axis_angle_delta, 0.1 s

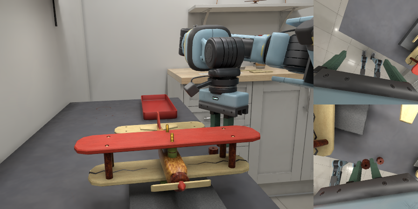R 365 -223 64, 0 0 -100, 23 -97 0, 24. L 445 169 203, 0 0 -100, 0 -100 0, 110. Base. Camera 713 254 288, -35 -91 -22, -93 36 -3

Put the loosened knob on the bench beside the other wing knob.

right position: 0.0 0.0 -3.0; rotation: 0.00 0.00 -1.00 19.8; gripper: 0.0
left position: 0.0 0.0 -0.1
